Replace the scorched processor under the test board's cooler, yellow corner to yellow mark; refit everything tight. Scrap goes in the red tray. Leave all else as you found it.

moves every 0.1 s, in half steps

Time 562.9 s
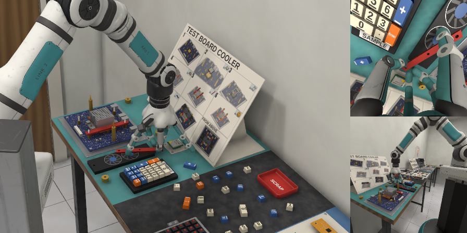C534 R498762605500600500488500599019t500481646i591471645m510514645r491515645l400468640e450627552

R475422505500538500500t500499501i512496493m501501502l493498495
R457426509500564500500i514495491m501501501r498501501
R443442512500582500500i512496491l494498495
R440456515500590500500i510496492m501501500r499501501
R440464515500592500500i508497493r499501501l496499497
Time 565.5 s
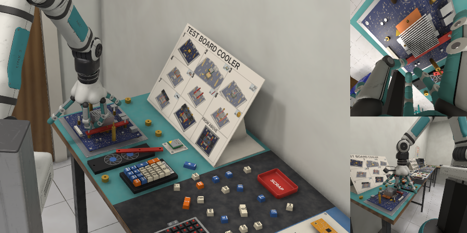C534 R446753618500600500550500414024t500480647i613463629m512516646r489516646l387463629e423616552

R502520498
R502530500
R502534500
R500528498
R500518498
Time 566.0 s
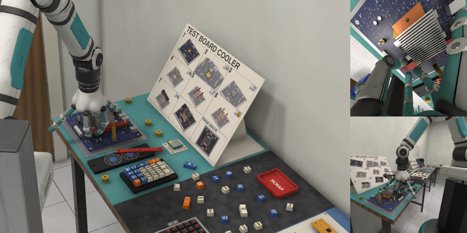C534 R446761618500600500550500414024t500480647i613463629m512516646r489516646l387463629e425619557

R500508498
hold
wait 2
Rt500503500m498497500r502497500
Rt500505500m497496500r502496500
Rt500505500r503496500
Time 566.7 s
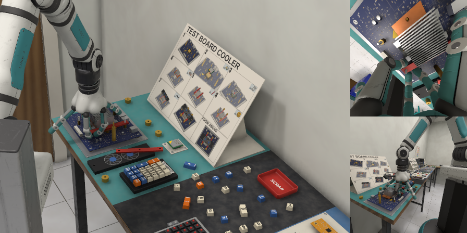C534 R446762618500600500550500414018t500484647i613463629m510514647r490514647l387463629e425620557

Rt500505500m497496500r503496500
Rt500504498m498497498r502497498
Rt500513492i496502504m493490493r506490493l503501503
Rt500521485i494502505m489484487r511484487l506502505
Rt500523484i494502505m489483487r511483487l506502505
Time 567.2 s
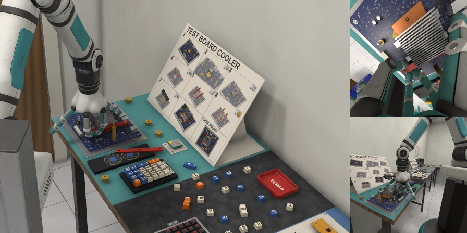C534 R446762618500600500550500414013t500486646i610464632m507512646r492512646l390464631e425620557

Ri494502505m490483488l506502505
Ri494502505m492483489r508483489l506502505
Ri494502505m492482489l506502505
Ri494502504l506502504
Ri494502504m493482489r508482489l505502503
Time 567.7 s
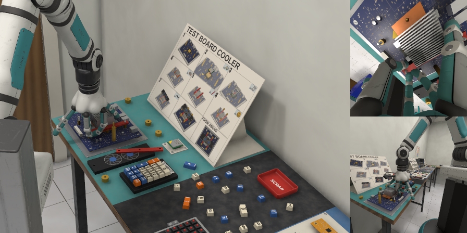C534 R446762618500600500550500414011t500486646i603467637m506512645r493512645l399467639e425620557

R500494498t500522485i494502504l503501502
R499486496i493502504r507482489l505502503
R499476496
R502470498i493502504m493482488
R502458498i493502504l503501502
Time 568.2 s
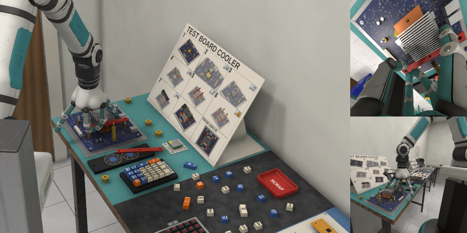C534 R446757618500600500550500414011t500486646i594470643m506512645r493512645l406469643e424618555

R500440498
R501424487500494500500i496501502m494481489l502501501
R505416466500484500500
R508426439500472500500r506481488
R511448414500460500500
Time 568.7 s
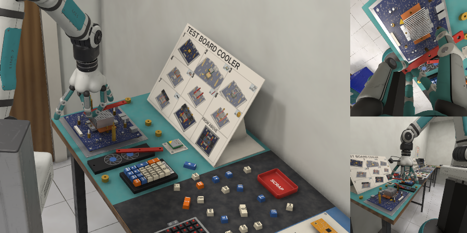C534 R447739611500600501560500420011t500486646i589471645m507512646r493512645l408470644e420609539

R512478400500454500500m495481488l501500500
R513500395498450500500
R514520399498450500500r505481488l502500501
R513536403498454500500
R510554410500458500500
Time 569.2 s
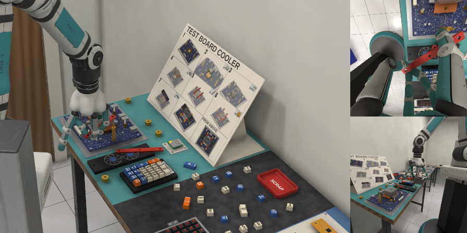C534 R451742582500600500590500456011t500486646i589471645m507511645r493511645l410470645e417603524

R510568422500462500500
R509578443498472498500
R504580469498484498500t500523484m496481489r504482489
R501570485
R501552494500498500500
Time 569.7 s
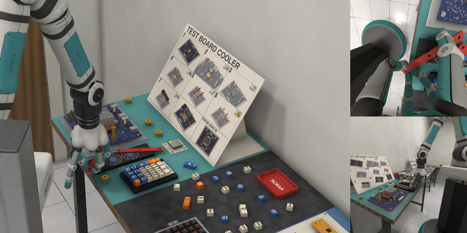C534 R452762571500600499596500473011t500485646i589471645m507511645r493511645l410471645e426607533

R500532498
R500518500
R500510500m497481489r503482490
hold
hold
hold
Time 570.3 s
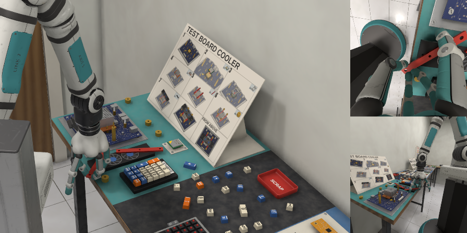C534 R452766572500600500596500473011t500485646i589471645m507511645r492511645l410471645e429610538

Rt500513493m497491496r502491496
Rt500501500m499500500r500499500
Rt500499500m501500500r499500500
Rm501500499r500500499
Rt500500499m501500499r499500499
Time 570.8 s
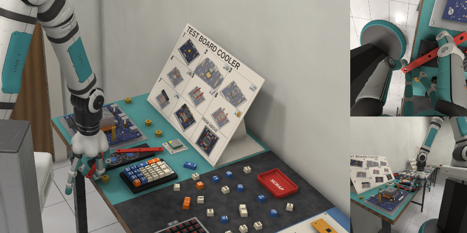C534 R452766572500600500596500473015t500483647i589471645m507513645r492512645l410471645e429610538

Rt500500499m501501500r499501500
R500498498t500496499i502500499m504504500r497504500l498500499
R500496498t500491499i512496493m508509500r493509500l488496493
R500484498t500488500i513496492m509510501r492510501l484495490
R500470502500498500500t500488500i513496492m508510501r492511501l484495489
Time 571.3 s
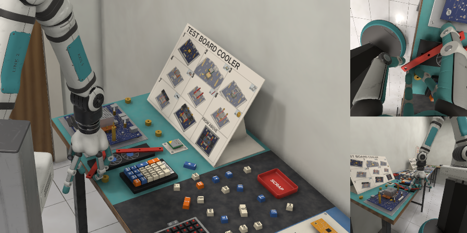C534 R452763572500600500596500473037t500472646i600468639m515521646r485521646l398467638e428609537

R501454516500492500500t500489501i512496491m507510501r492510501l489497492
R501442536500486500500t500490501i510497492m507510501r493510501l492497493
R503440563500478500500t500490500i508497494m507510500r493510500
R505448583500470500500t500490500m507509500r493509500l498499497
R505458593500466500500l496499496
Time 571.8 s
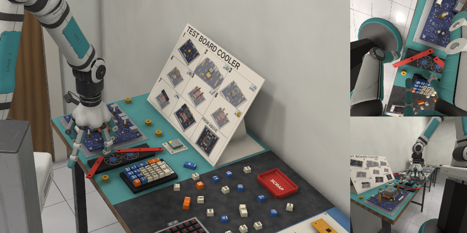C534 R453750587501600500600499492071t500456647i612464630m525535646r475535646l391464633e422606532

R506464597500464502500t500496500i501500499m503504500l497500498
R504470599500464502500
R504476599500464500500l497499497
R504480599502462500500
R505486601502462502500
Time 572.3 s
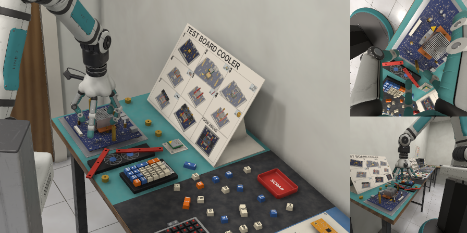C534 R454743611500600500597500523076t500454647i612464629m527538646r473537647l388464630e424611543

R504496599502464502500
R505506593500466500500
R503518573500472500500
R502528551502480500500
R503526524
